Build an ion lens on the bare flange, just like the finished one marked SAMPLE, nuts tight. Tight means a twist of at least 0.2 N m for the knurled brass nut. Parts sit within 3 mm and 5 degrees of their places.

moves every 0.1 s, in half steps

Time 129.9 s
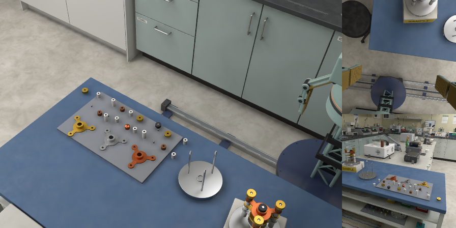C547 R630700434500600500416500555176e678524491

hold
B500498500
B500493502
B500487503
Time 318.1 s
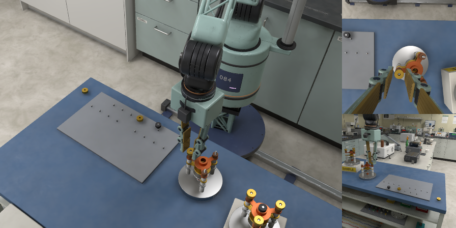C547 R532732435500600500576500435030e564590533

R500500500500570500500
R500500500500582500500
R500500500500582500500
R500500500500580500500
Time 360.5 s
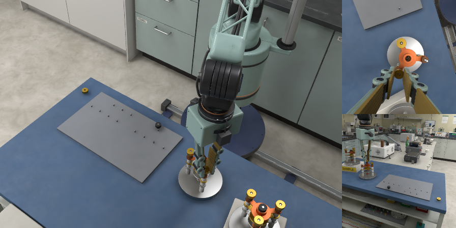C547 R542733418500600500591500541022e568598522

R498502501502578499500
R498502501500570500500
R498502501500540500500
hold
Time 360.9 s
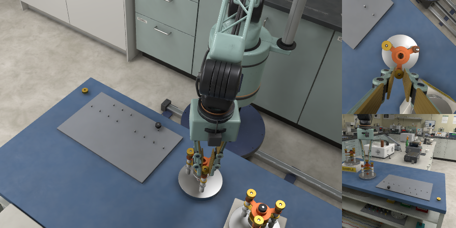C547 R542733418500600500600500502022e568598522

hold
R498500501500464500511
R498500501500432500500
R500500500500420500500
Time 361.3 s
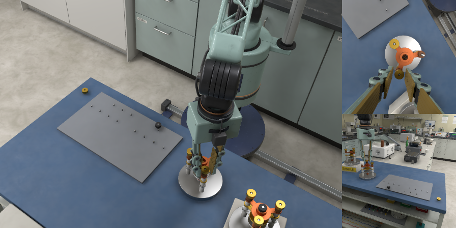C547 R542733418500600500594500533033e568597522

R500500500500418500500
R500500500501418502500
R500500500501420502500
R502500499502420499500
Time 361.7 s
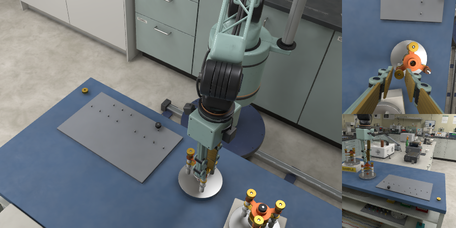C547 R542733418500600500557500582033e568598522

R500500500502420499500
R500500500500420500500
R500500500500422500500
R500500500500422500500
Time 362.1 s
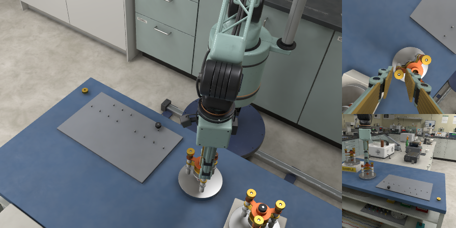C547 R542733418500600500508500600033e568598522

R499500498500420500500
R500500500500420500500
R500500500500420500500
R500500500500422500500
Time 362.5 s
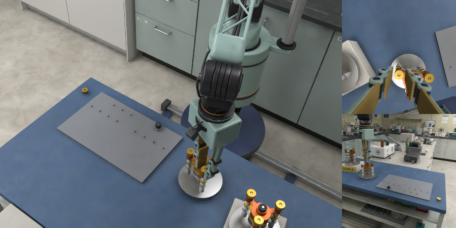C547 R542733418500600500442500582033e568598522

R500500500500422500500
R500500500500420500500
R500500500500420500500
R500498500500420500500
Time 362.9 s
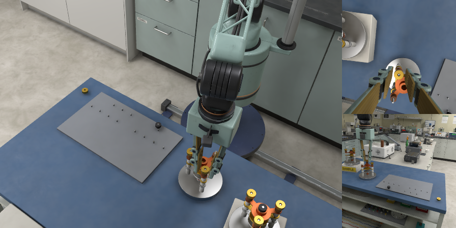C547 R542733418500600500406500534033e568598522

R500500500500420500500
R500500500500422500500
R500500500500422500500
R500500500500420500500
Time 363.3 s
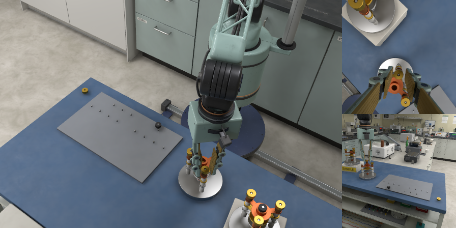C547 R542733418500600500402500482033e568598522

R500500500500420500500
R500500500500422500500
R500500500500422500500
R500500500500420500500
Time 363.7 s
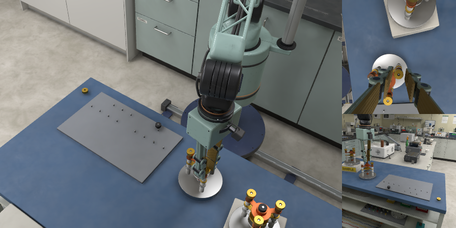C547 R542733418500600500436500423033e568598522

R500500500500420500500
R500500500500422500500
R500500500500422500500
R500500500500420500500
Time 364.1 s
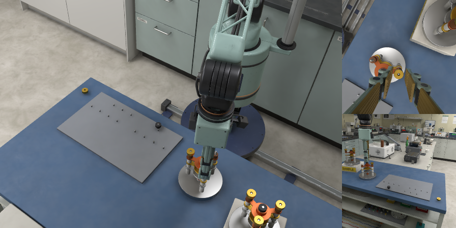C547 R542733418500600500491500400033e568598522

R500500500500420500500
R500500500500420500500
R500500500500420500500
R500498500500422500500
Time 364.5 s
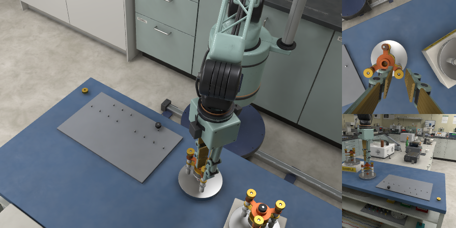C547 R542733418500600500550500414033e568598522

R500498500500422500500
R500500500500422500467
R500502500500464500500
R500500500500528500500
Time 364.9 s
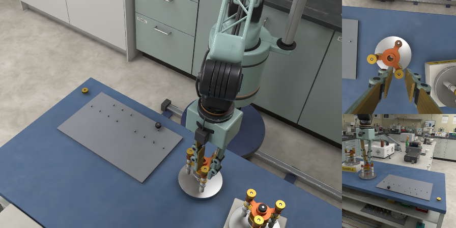C547 R542733418500600500578500437028e568598522

R500500500500568500500
R500500500500580500500
R500500500500582500500
R500500500500580500500
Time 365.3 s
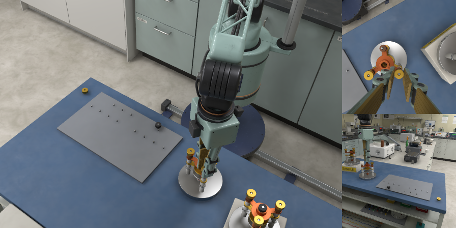C547 R542733418500600500529500404022e568598522

R500500500498580501500
R500500500500580500500
R500500500500580500500
R500500500500580500500
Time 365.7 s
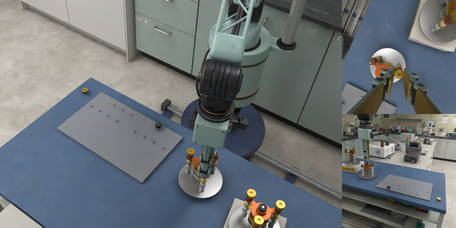C547 R542733418500600500468500405022e568598522

R502500499500580500500
R502500499500578500500
R500500497500578500500
R499500498500580500500
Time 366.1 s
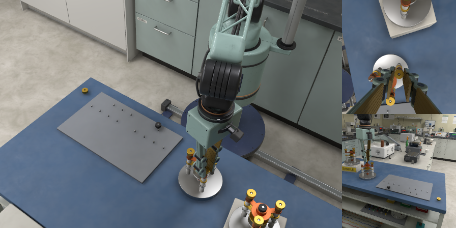C547 R542733418500600500425500434022e568598522

R499500498500580500500
R500500497500580500500
R500500497500580500500
R500500497498578501500
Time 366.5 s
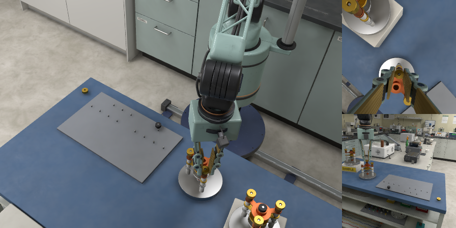C547 R542733419500600500401500490022e568598522

R499500498498580501500
R499500498500580500500
R499500498500580500500
R499500498500578500500
